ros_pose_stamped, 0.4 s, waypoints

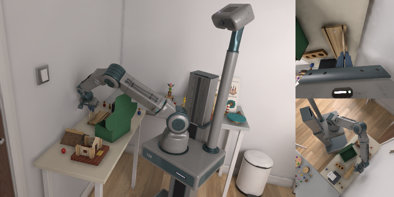R 128 -635 87, -44 -25 -86, 49 -87 0, 3. Base. Camera 953 546 758, -71 -60 -37, -67 74 9
pose: {position: {x: 0.1284, y: -0.6351, z: 0.0870}, orientation: {x: 0.934, y: 0.245, z: -0.252, w: 0.068}}
gripper: {position: 0.0032}
base: {forward: 0.0000, left: 0.0000, turn_left: 0.000}

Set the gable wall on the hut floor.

pose: {position: {x: 0.1289, y: -0.6343, z: 0.1028}, orientation: {x: 0.934, y: 0.245, z: -0.251, w: 0.068}}
gripper: {position: 0.0000}
